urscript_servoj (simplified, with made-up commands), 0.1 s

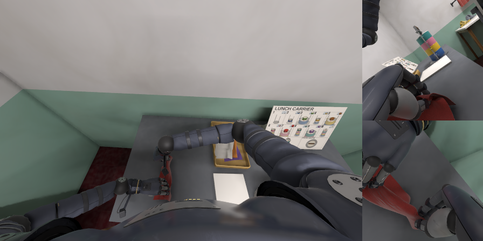R joints 51 14 -96 99 42 -68 8, 349 36 99, 5 -40 -92, 15 91 -39, 0, tips 14 39 125, 20 53 126, 4 50 126, -12 47 122, -27 49 110. L joints 12 48 -77 94 142 -39 -131, 195 55 61, -10 -60 -80, 13 79 -61, 0, tips 16 -40 123, 22 -55 125, 4 -49 126, -13 -47 122, -27 -49 109. Torso joints 864. Base. Head -9 54. Camera 122 -11 785, 58 -9 -81, -15 -99 0
right: servoj([0.8949, 0.2503, -1.6842, 1.7195, 0.7392, -1.1891, 0.1318])
right: rq_move(255)
right: set_thumb([0.014, 0.039, 0.125])
right: set_index([0.020, 0.053, 0.126])
right: set_middle([0.004, 0.050, 0.126])
right: set_ring([-0.012, 0.047, 0.122])
right: set_little([-0.027, 0.049, 0.110])
left: servoj([0.2178, 0.8359, -1.3431, 1.6464, 2.4777, -0.6760, -2.2845])
left: rq_move(255)
left: set_thumb([0.016, -0.040, 0.123])
left: set_index([0.022, -0.055, 0.125])
left: set_middle([0.004, -0.049, 0.126])
left: set_ring([-0.013, -0.047, 0.122])
left: set_little([-0.027, -0.049, 0.109])
set_torso([0.864])
set_base([0.000, 0.000, 0.0000])
set_head([-0.1502, 0.9496])

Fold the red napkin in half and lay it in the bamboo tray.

right: servoj([0.8879, 0.2538, -1.6877, 1.7242, 0.7187, -1.1808, 0.1392])
right: set_thumb([0.017, 0.058, 0.118])
right: set_index([0.020, 0.041, 0.122])
right: set_middle([0.005, 0.044, 0.123])
left: servoj([0.2205, 0.8284, -1.3496, 1.6353, 2.4634, -0.6646, -2.2768])
left: set_thumb([0.017, -0.053, 0.118])
left: set_index([0.021, -0.047, 0.122])
left: set_middle([0.004, -0.044, 0.123])
set_base([0.000, 0.000, 0.0004])
set_head([-0.1497, 0.9475])
